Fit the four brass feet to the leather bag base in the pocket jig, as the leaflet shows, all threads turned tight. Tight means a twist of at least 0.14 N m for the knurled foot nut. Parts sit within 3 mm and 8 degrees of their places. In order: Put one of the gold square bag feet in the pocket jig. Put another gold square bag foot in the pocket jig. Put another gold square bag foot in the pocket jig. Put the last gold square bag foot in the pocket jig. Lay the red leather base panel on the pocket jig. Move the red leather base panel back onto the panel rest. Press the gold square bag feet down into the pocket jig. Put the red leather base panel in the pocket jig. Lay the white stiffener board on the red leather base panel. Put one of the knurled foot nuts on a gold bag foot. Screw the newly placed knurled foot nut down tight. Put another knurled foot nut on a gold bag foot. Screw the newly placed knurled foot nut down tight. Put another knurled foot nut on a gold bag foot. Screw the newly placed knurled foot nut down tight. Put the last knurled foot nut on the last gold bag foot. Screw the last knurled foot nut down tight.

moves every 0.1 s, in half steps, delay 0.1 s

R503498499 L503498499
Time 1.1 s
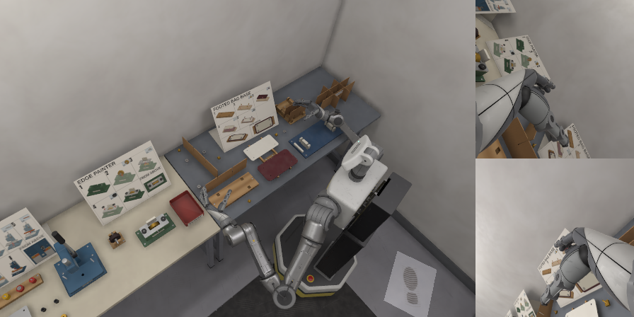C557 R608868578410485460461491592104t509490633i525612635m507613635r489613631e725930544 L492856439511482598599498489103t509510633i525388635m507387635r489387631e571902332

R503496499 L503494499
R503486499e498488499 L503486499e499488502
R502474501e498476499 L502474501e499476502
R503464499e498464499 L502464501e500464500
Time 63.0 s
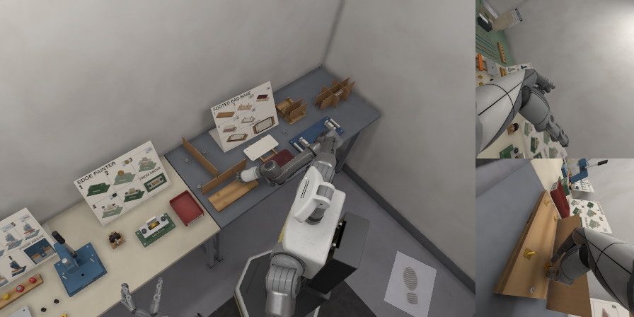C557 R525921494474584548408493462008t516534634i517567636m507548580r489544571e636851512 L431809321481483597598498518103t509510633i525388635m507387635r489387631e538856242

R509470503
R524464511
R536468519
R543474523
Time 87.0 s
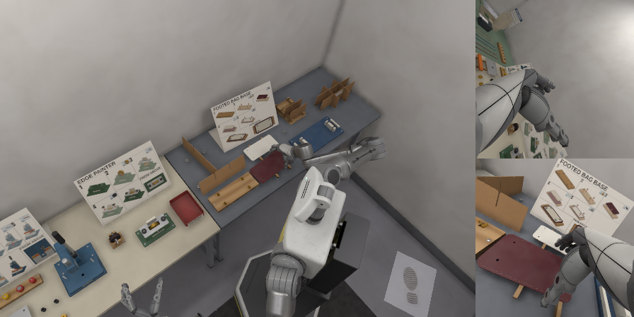C557 R577912520483598495438493578104t508487632i525614634m506615634r489616630e681830486 L432809321481482597598498519103t509510633i525388635m507387635r489387631e538856242

hold
hold
hold
R501500498
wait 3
B496504494
B488514481
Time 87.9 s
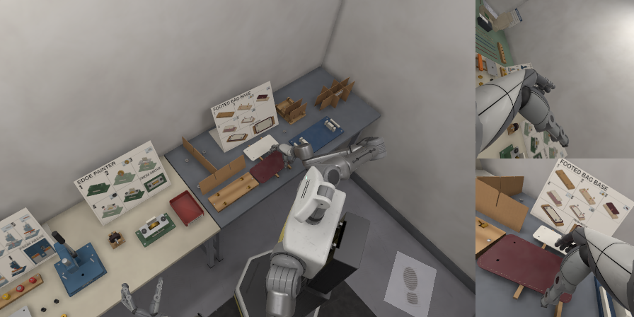C557 R577912520483598495438493578104t508487632i525614634m506615634r489616630e681830486 L432809321481483597598498518103t509510633i525388635m507387635r489387631e538856242

B479526466
B471537454
B467542448
B467542447
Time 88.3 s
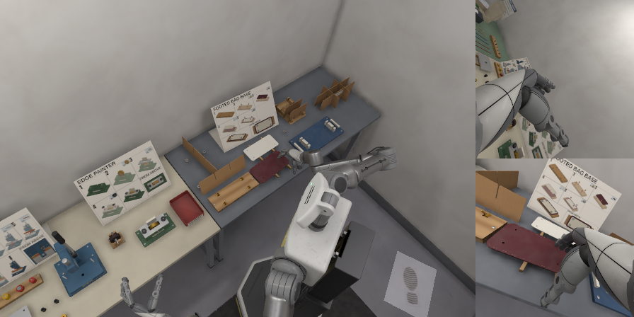C557 R593912510482598497445493584104t508487632i525614634m506615634r489616630e694830466 L431809325490483598600498510103t509510633i525388635m507387635r489387631e531855235

B471537452
B478528463
B487516478
hold
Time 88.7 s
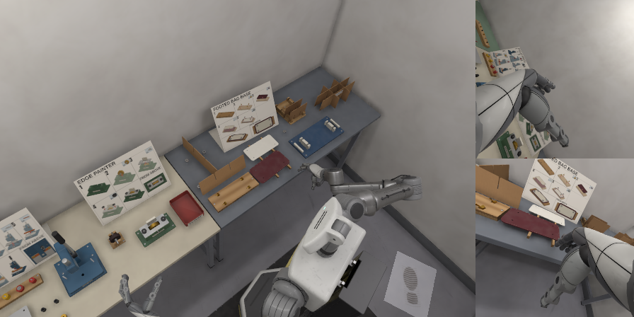C557 R616911487482598500458492590104t508487632i525614634m506615634r489616630e710830432 L430809325504482598600498496103t509510633i525388635m507387635r489387631e516856226

hold
hold
hold
hold
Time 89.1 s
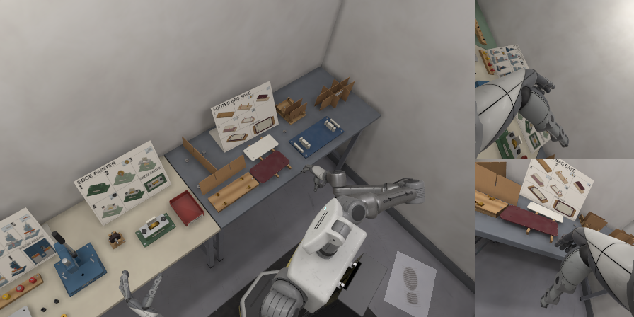C557 R618912487482598500459493591104t508487632i525614634m506615634r489616630e711830428 L430809328505483598600498494103t509510633i525388635m507387635r489387631e515856226

hold
Rt500501500i499500500m500493500r500498500
Rt500501501i496499501m499465494r499478500
Rt500502501i493498501m499441472r499444486
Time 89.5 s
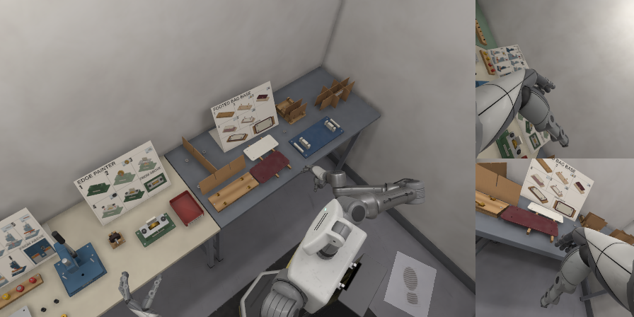C557 R618912486482598500459493591104t508487632i525614634m506615634r489616630e711830429 L430809327505482598600498494103t509510633i525388635m507387635r489387631e515856226

Ri493498501m500446454r500433454
Rm501470459r501456445
Rm500491479r501485461
Rm501497492r501498486
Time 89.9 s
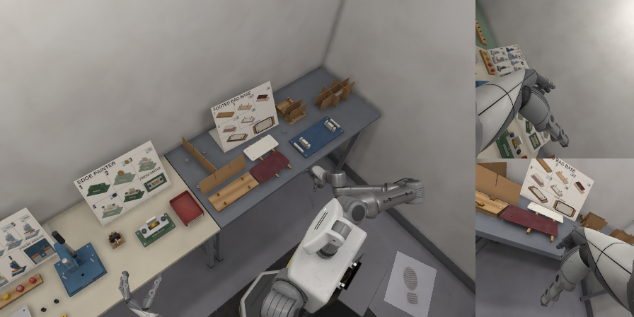C557 R618912486482598500459493591075t509489633i517611635m506549591r488544589e711830429 L430809328505483598600498494103t509510633i525388635m507387635r489387631e515856226

Rm500499494r500500494
R500496500t501504501i500498501
R494482500501498498500t501508501i500495501
R481470500501498496500t502510501i500492501
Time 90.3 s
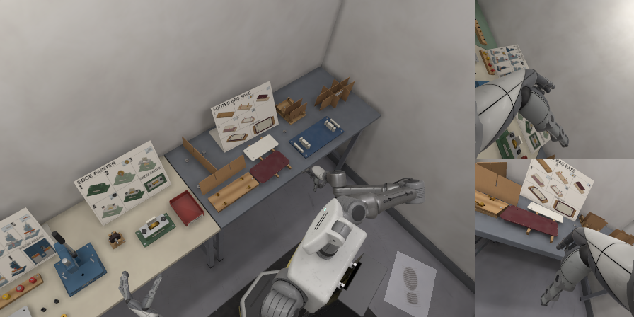C557 R618912486482598500459493591072t509490633i516610635m506547581r489543572e711830429 L430809328505483598600498494103t509510633i525388635m507387635r489387631e515856226

R449478499505494491500t502510500i500490500
R418496499508490484500t502510500i500490500
R397508498512488479500t502510500i500491500
R391510498513488475500t502510500i500491500
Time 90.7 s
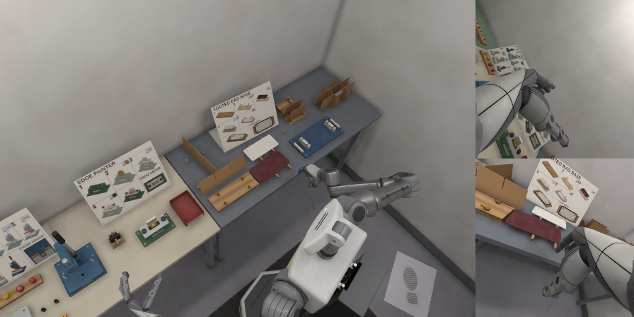C557 R608908486489599502454493589053t511504634i517598636m506547581r489543571e706831440 L430809327505482598600498495103t509510633i525388635m507387635r489387631e515856226

R390508493514488473500t502511500i500490499
R390506487516490474500t502510500i500491499
R390504482516492474500t502510500i500491500
R389502478516492474500t501508500i499490500e353594544
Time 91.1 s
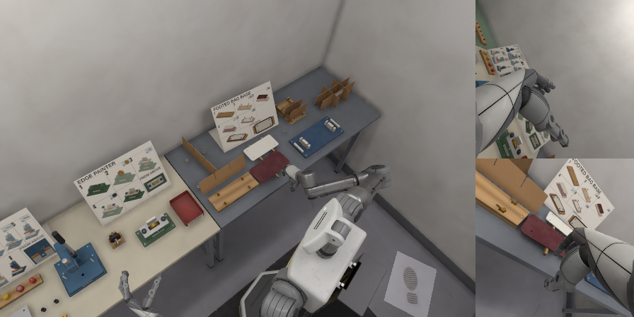C557 R586911487508599512446494584034t513516634i517586635m506547581r489543571e684849458 L430809328505483598600498494103t509510633i525388635m507387635r489387631e515856226

R390502476515494476500t501507500i500489500e347584531
R390502476517496476500t501507500i500489500e340574520
R392500477517496474500t501508500i500493500
R392500477517494474500t501508500i500495500
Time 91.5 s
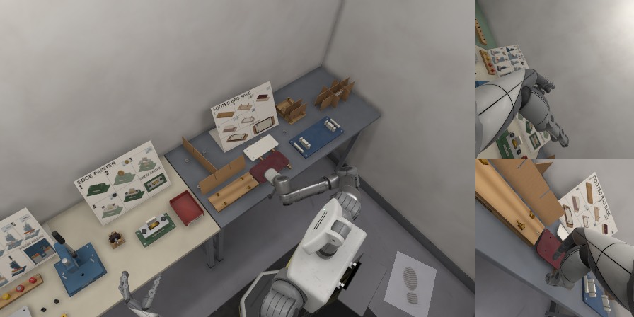C557 R566912484523595523442495581020t514525634i516575635m506546580r489543571e652867466 L430810328505483598600498495103t509510633i525388635m507387635r489387631e515856226

R397504479517494476500t500503500i500496500
R407510480515496480500t500503500
R424518482512496483500t500503499i500495499m500501499
R442524484508496488500t500501500i500499500m500501500e421506485
